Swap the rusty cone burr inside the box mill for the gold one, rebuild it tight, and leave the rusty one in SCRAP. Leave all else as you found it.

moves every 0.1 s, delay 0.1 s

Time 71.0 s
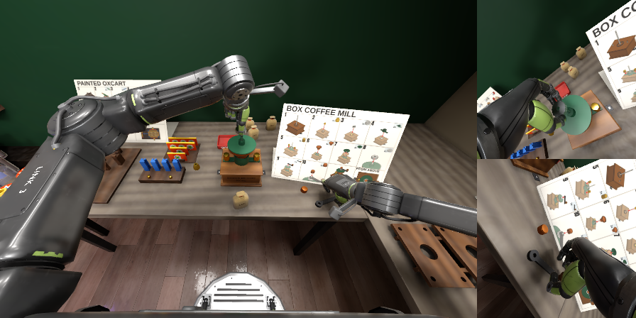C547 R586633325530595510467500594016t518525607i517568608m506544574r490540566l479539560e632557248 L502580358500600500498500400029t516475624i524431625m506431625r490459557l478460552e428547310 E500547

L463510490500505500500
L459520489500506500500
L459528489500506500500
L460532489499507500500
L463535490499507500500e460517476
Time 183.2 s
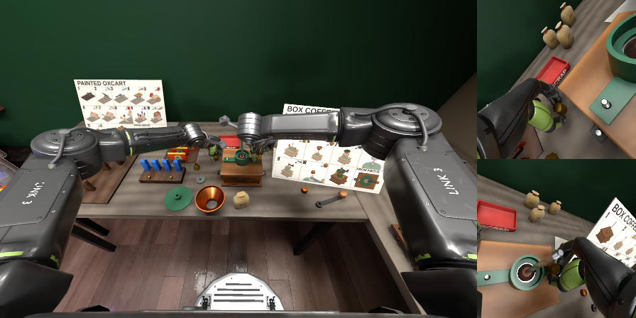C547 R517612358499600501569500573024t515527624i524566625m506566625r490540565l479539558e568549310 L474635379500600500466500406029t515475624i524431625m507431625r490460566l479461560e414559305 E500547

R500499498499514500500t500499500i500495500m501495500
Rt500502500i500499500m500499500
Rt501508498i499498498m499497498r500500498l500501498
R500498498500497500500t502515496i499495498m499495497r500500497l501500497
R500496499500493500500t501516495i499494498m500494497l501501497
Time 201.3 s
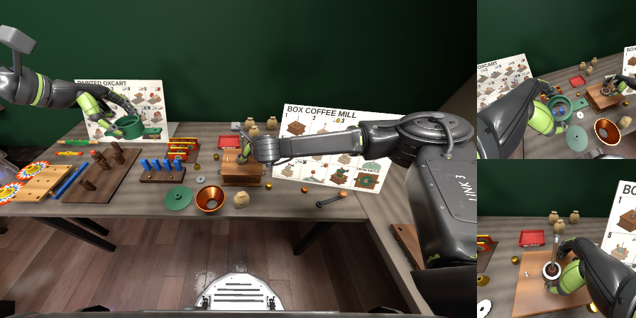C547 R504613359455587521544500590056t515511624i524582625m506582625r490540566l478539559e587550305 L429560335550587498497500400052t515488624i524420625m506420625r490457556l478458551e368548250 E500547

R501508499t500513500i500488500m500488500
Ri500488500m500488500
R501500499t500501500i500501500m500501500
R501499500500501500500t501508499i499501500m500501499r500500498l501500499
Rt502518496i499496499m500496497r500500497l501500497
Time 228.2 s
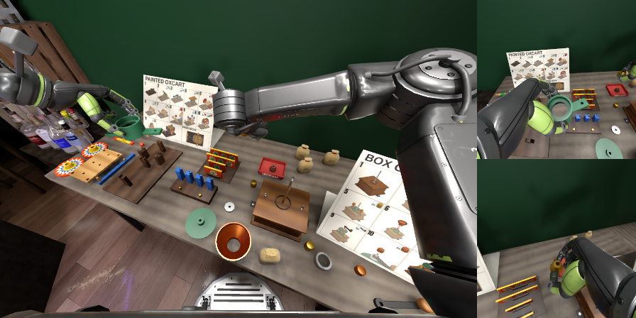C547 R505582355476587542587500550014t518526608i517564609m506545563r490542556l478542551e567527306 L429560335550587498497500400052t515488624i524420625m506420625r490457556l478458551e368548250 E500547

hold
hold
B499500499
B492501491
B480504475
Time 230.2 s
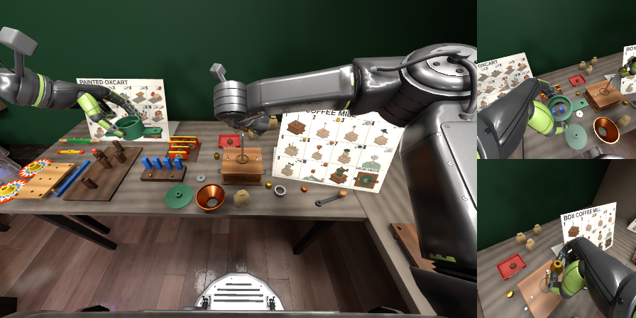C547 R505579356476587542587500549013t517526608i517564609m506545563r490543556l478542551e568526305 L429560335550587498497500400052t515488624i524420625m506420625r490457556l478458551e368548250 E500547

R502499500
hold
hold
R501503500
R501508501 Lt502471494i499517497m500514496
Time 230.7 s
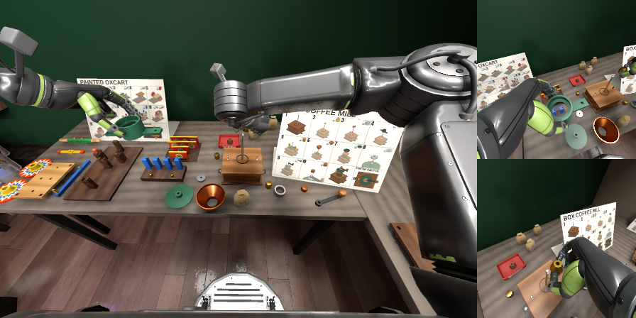C547 R506580357477587542587500549013t517526608i517564609m506545563r490543556l478542551e568526305 L429561335550587498497500400052t515488624i524420625m506420625r490457556l478458551e368548250 E500547

R501511501
R502510501
R502505500
hold
R501499498
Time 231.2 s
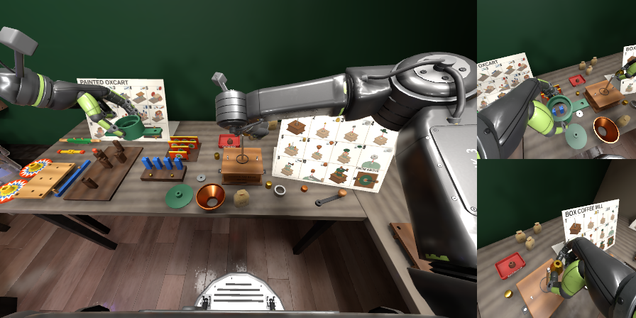C547 R506584358476587542587500549013t517526608i517564609m506545563r490543556l478542551e567529306 L429560335550587498497500400052t515488624i524421625m506421625r490457556l478458551e368548250 E500547

hold
R501499499
R500499501
R498499503
R497498503
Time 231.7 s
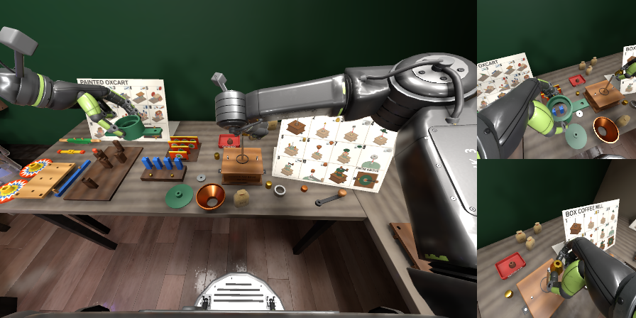C547 R505585358477587542587500549013t517526608i517564609m506545563r490543556l478542551e567529307 L429560335550587498497500400052t515488624i524421625m506421625r490457556l478458551e368548250 E500547

R497498503
R497498503
R498499503
R498499503 Lt504470494
R499501501
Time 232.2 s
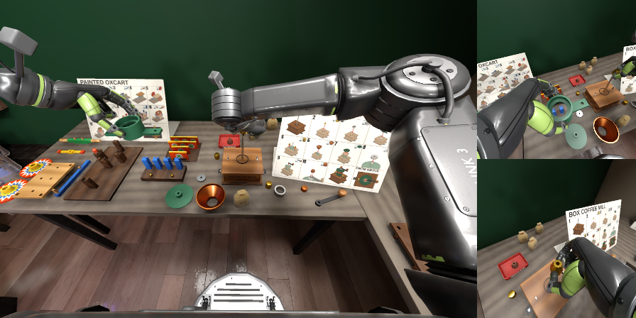C547 R503585361477588542587500549013t517526608i517564609m506545563r490543556l478542551e565529307 L429560335550587498497500400052t515488624i524421625m506421625r490457556l478458551e368548250 E500547

R500503499
R501504499
R502504499
R502504499
R501505498
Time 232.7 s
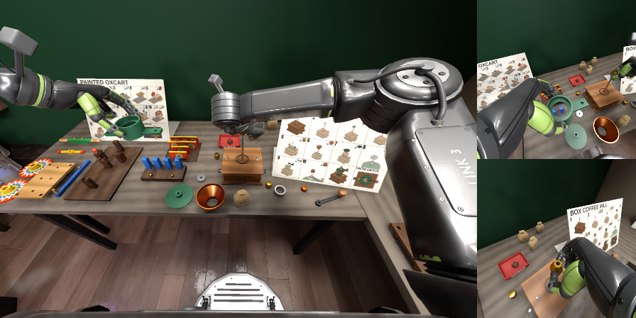C547 R503587361477587543587500549013t518526607i517565609m506545563r490543556l478542551e564530308 L429560335550587498497500400052t516488624i524421625m506421625r490457556l478458551e368548250 E500547

R500505498
R500505498
R501504498
R501505498
R501505498
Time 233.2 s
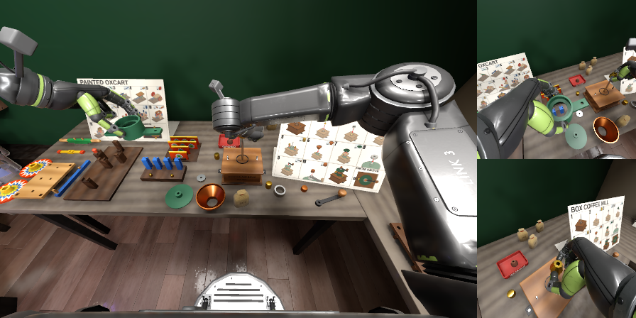C547 R503590361477587543587500549013t517527607i517565609m506545563r490543556l478542551e564532308 L429560335550587498497500400052t516488624i524421625m506421625r490457556l478458551e368548250 E500547

R501504498
hold
hold
R501500498
R501503498
R501508499
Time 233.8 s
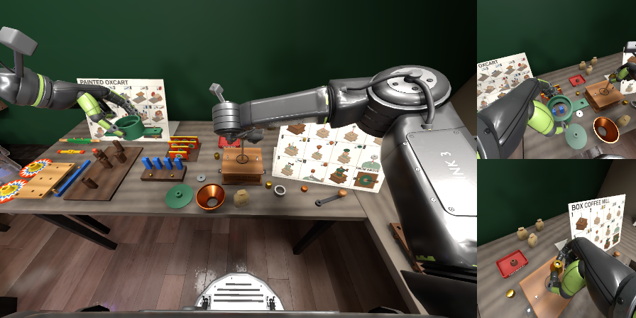C547 R503592361477587543587500549013t518527607i517565609m506545563r490543556l478542551e564533308 L429560335550587498497500400052t516488624i524421625m506421625r490457556l478458551e368548250 E500547

R501514499
R501518499
R501522499
R501525499
R501525499
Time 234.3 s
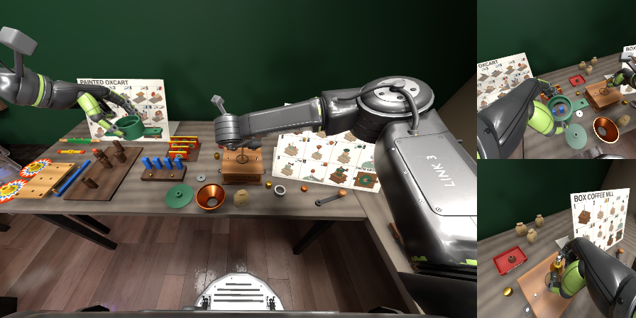C547 R503601361477587542587500549013t517527607i517565609m506545563r490543556l478542551e563538310 L429560335550587498497500400052t516488624i524421625m506421625r490457556l478458551e368548250 E500547

R501525498
R501524498
R501523499
R501518499 Lt502470495i498517497m500513497
R501512499
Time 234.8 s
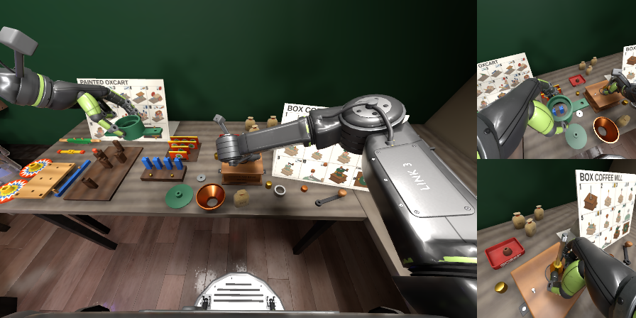C547 R503615361477587542587500549013t517527607i517565609m506545563r490543556l478542551e561546311 L429560335550587498497500400052t516488624i524421625m506421625r490457556l478458551e368548250 E500547

R501508499
R501507499
R501504498
hold
hold
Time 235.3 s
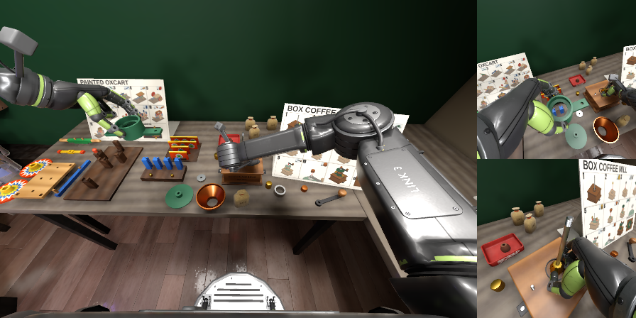C547 R503620361477587543587500549013t517527607i517565609m506545563r490543556l478542551e560549312 L429560335550587498497500400052t515488625i524421625m507421625r490457556l478458551e368548250 E500547

R501499499500500500500
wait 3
Rt500509495i502489494
Rt500504498i501495498
Rt500499500i500501500
Rt500497500i500503500
Rt499495500i499505500
Rt498490500i499512499m500499504r500499502l501498502
Rt499495499i499508499m500498507r500498506l500499502
Rm500498508r500499505l501498505
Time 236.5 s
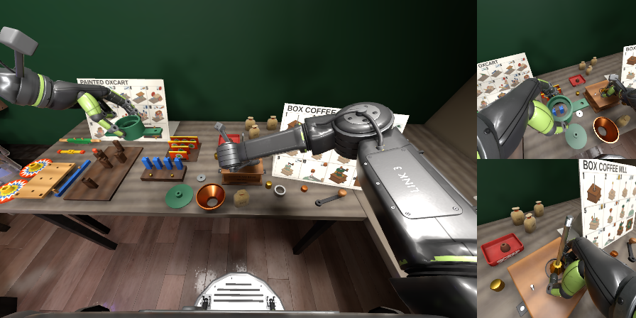C547 R503620361477587543587499549022t516521607i517571609m506545564r490543557l478541552e560549311 L429560335550587498497500400052t515488625i524421625m507421625r490457556l478458551e368548250 E500547

Ri500500499m500500506l500500504
R502495497m500501504r500500502l500499503
R503490495m500501503r500500502l500500502
R504482493r500500502
R505477492r500500502l501500502
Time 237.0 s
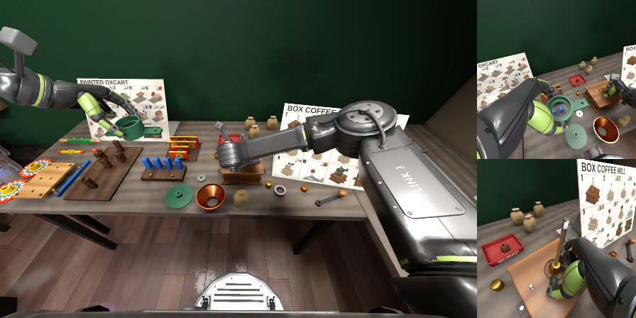C547 R503618360477587543587500549026t516519606i516575607m506544573r490541563l478540557e561548311 L429560335550587498497500400052t515488625i524421625m507421625r490457556l478458551e368548250 E500547

R505479492
R504485494
R502491497r500499501l500500501
R501496498
Rr500499501
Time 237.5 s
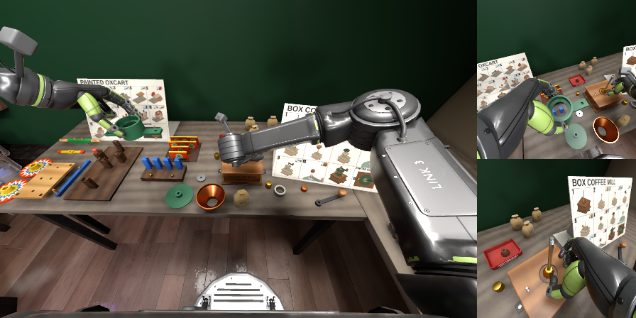C547 R505610357477587543587499549026t516519606i516575607m506544574r490541565l479539559e564543310 L429560335550587498497500400052t515488625i524421625m507421625r490457556l478458551e368548250 E500547

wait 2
Rt500499502i500502504m500500502 Lt504469494
Rt502493511i501510513m499503518
Rt501483517i502522517m498517539
Rt499474514i504523512m499548546
Rt500477506i506516504m501560531
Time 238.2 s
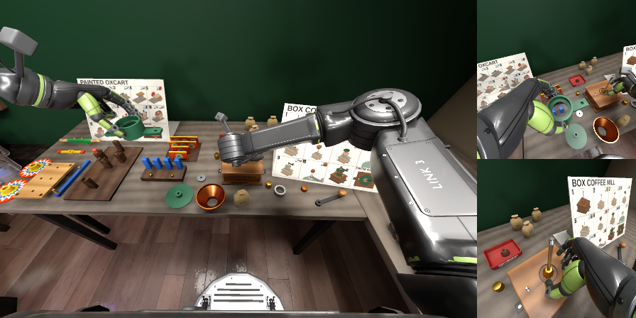C547 R505610357477587543587499549050t518507621i517593624m505551604r490540566l478539560e564542310 L429560335550587498497500400052t516488625i524421625m507421625r490457556l478458551e368548250 E500547

Rt499487500i506508499m502541510
Rt499494499i504504499m501521500
hold
hold
R505498497500498501500t499504501i500496501m500495500
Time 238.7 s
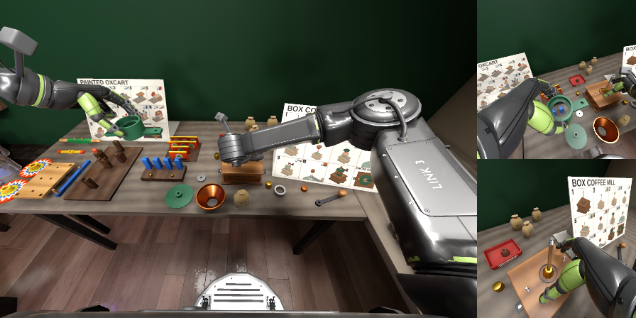C547 R505610357477587543587499549096t516488623i524606624m506606625r490540566l478539560e564542310 L429560335550587498497500400052t516488625i524421625m507421625r490457556l478458551e368548250 E500547

R510498495500494501500t499515501i500484501m500487500
R516498492500490500500t500516501m500487500
R520498489500487500500t500513500i500488500m500487500 Lt502470494
R524498486500484500500t500511500m500488500
R526499485500483500500t500507500i500494500m500495500
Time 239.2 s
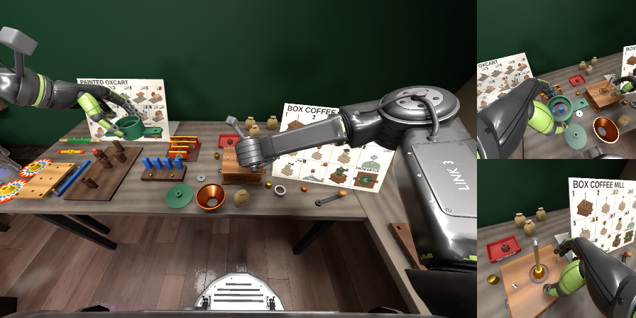C547 R512609353469587538578500563070t515505624i524589625m506590625r490540566l479539560e574540308 L429560335550587498497500400052t516488625i524421625m507421625r490457556l478458551e368548250 E500547

R526500485500482501500t500505500i500495500m500495500
R526501485500482501500t500501500i500499500m500499500
R526502485500482500500t500506500i499498500m500496500r500500499l500500499
R526503485500482500500t500499500i500499500m501500500r500500501l500499500
R525505485500482501500t500508500i500494500m500496500r500500499l500500499
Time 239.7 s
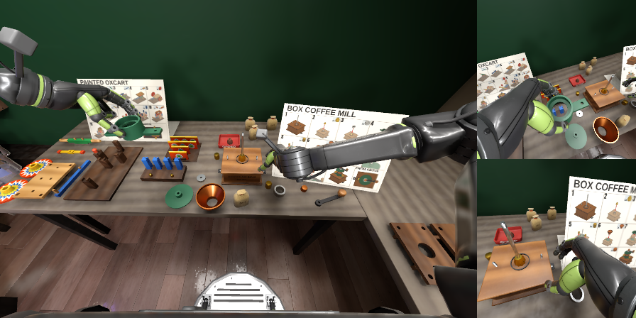C547 R525610345458587526552500585056t515513624i524584625m506583625r490540565l478539559e598539297 L429560335550587498497500400052t515488625i524421625m507421625r490457556l478458551e368548250 E500547

R525507486500482501500t500498500i500499500m500499500r500500501l501500500e541515465
R524509486500482500500e539522463
R524511487500483500500m500501500e533523463
R522514488500482501500e526522465
R519517490500483501500e519519471
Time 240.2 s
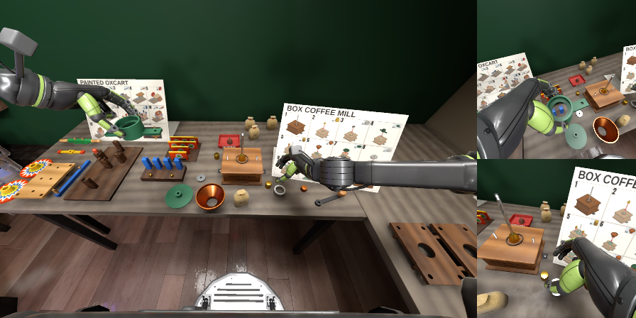C547 R537615338451587510521501598055t515512624i523582625m506582625r490540566l479539559e619547278 L428560336550587498497500400052t515488625i524421625m507421625r490457556l478458551e368548250 E500547

R516523492501487500500e512516481
R511527494501491500500e506517489 Le500499500
R505523496500495500500e502515496
R502518498e499511501
R501509499
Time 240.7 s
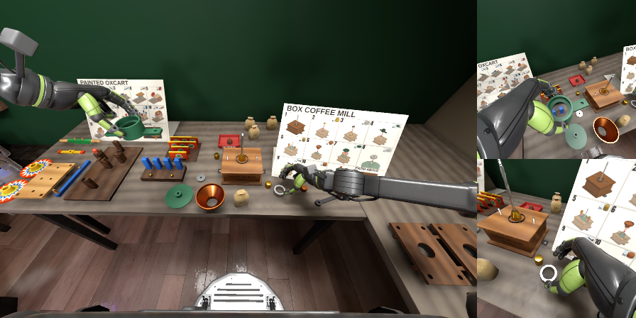C547 R543628335450586501502500600056t515511624i523582625m506582625r490540566l479539559e625557269 L428561336550587498497500400052t515488625i524421625m507421625r490457556l478458551e368548250 E500547

hold
R500499499
hold
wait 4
R500499500
hold
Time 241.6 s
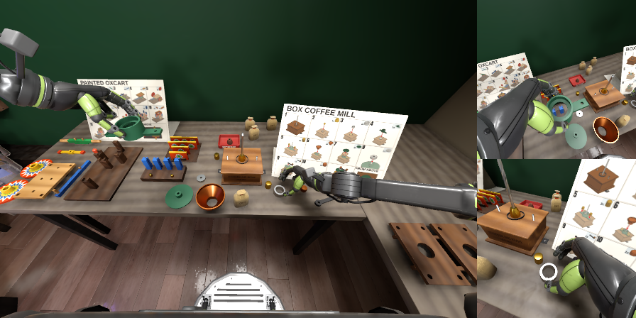C547 R543630335450587501503500600056t515511624i523582625m506582625r490540566l479539559e625558269 L428561336550587498497500400052t515488625i524421625m507421625r490457556l478458551e368548250 E500547

R500499499
hold
R499501499
R497504498
R495508498
R494510498
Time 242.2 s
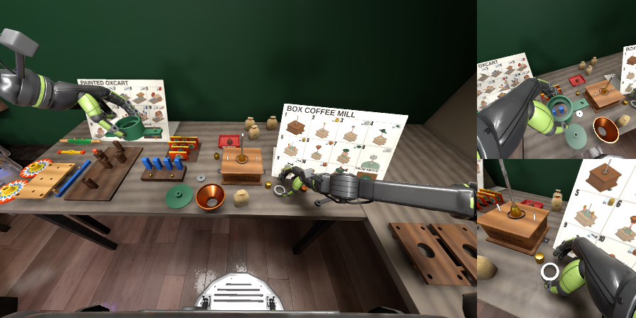C547 R542631334450587501503500600056t515511624i523582625m506582625r490540566l479539559e624559270 L429561336550587498497500400052t515488625i524421625m507421625r490457556l478458551e368548250 E500547

R496510498
R499509499
R501507499t500512500i500488500m500488500
R501503499
Rt500512500i500488500m500489500
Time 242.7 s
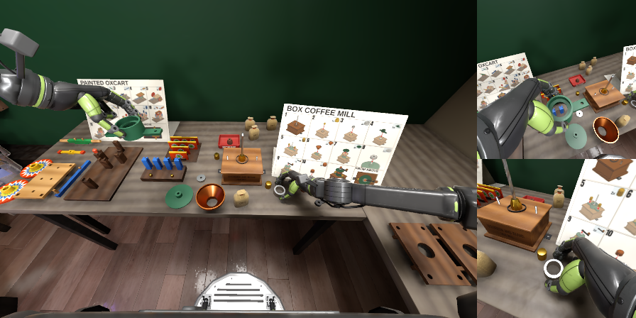C547 R540637334450587501503500600045t515516625i524576626m506576625r490540566l479539559e623563272 L429561336550587498497500400052t515488625i524421625m507421625r490457556l478458551e368548250 E500547

R500500499t500502499i500501499m500501499r500500499
R500500499t501512497i499498499m500497498r500500497l500500498
Rt502522495i499494498m500493497
Rt502522495i499491498m500491497r500500497l500500497
Rt501523495i499487498m500487497r500500497
Rm499486496r500500497l501501498
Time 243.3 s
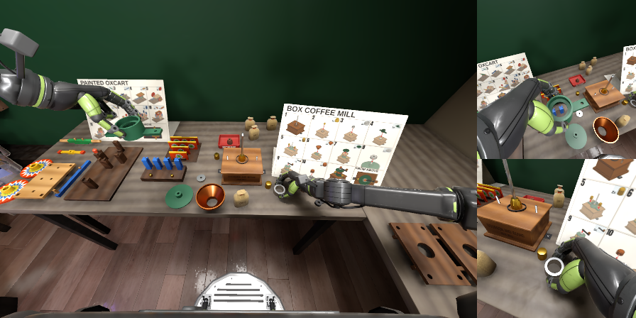C547 R540637334450587501503500600038t516521624i524574625m506574625r490540563l479539557e623563272 L429561336550587498497500400052t515488625i524421625m507421625r490457556l478458551e368548250 E500547

Rr500500497l501501498
Rt502523494r500500497l501501498
R501495499
R500487499m500488497r500501497l500500498
R499476499500501500500
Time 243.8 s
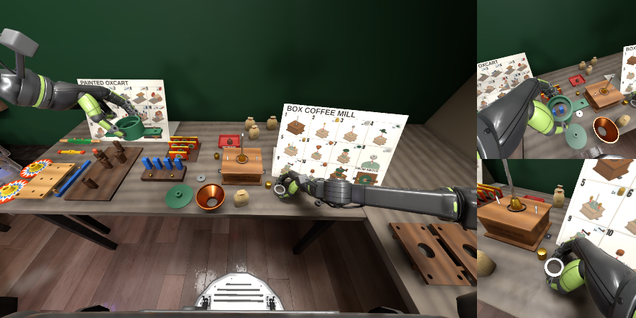C547 R540636334450587501503500600038t515520624i524573625m506573625r490540559l479540554e623563272 L429561336550587498497500400052t515488625i524421625m507421625r490457556l478458551e368548250 E500547

R498466499500504500500
R496457502500507500500m500488496r500501499l500501499
R492451505500508500500
R487450508500509500500
R482452511500509500500t501524494r499501499l500501499
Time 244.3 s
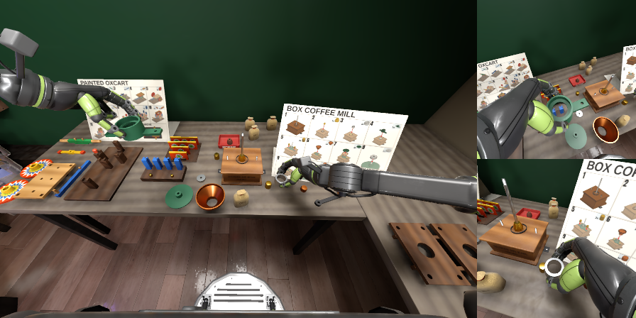C547 R538617336450587506512500599038t515520624i524573625m506573625r490541557l479541552e624555271 L429561336550587498497500400052t515488625i524421625m507421625r490457556l478458551e368548250 E500547

R478454514500509500500
R476455516500509500500e478475528
R474458518501509501500e473474529
R471460520501509500500
R469463522500509500500
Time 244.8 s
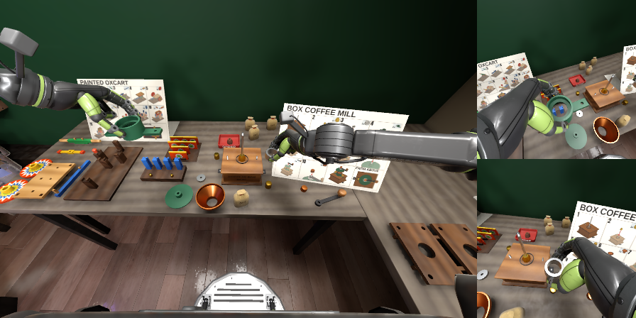C547 R526593344452586514529500596038t515520624i524573625m506573625r490542556l478542551e614543284 L429561336550587498497500400052t515488625i524421625m507421625r490457556l478458551e368548250 E500547

R467467523500509500500
R467474523501508500500
R469482521501506500500
R476494517500504501500
R486506510
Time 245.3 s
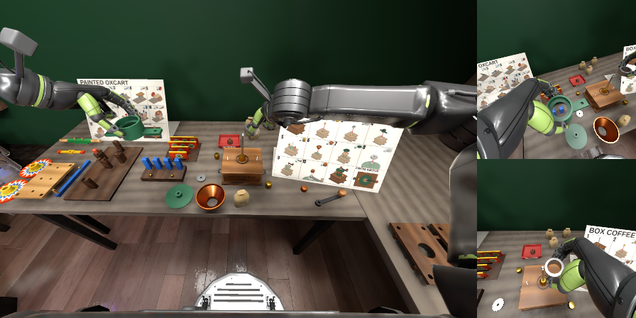C547 R509578357455587521543500590038t515520624i524573625m506573625r490542556l478542551e593534299 L429561335550587498497500400052t515488625i524421625m507421625r490457556l478458551e368548250 E500547

R494517505501500500500
R499523501
R501526499
R501527498
R500526498e499512503
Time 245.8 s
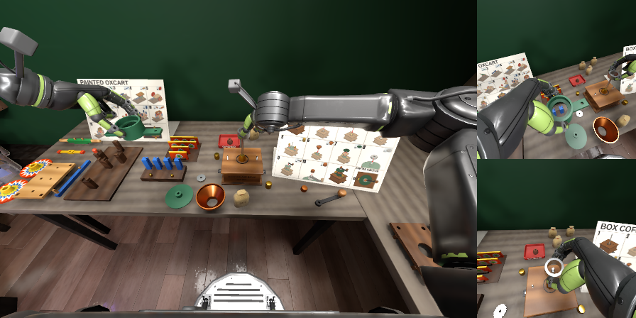C547 R504589360455587522544500590038t515520624i524573625m506573625r490542556l478542551e588541303 L429560335550587498497500400052t515488625i524421625m507421625r490457556l478458551e368548250 E500547

R501526499e497511503
R501527499
R501526499
R501523499
R502520499
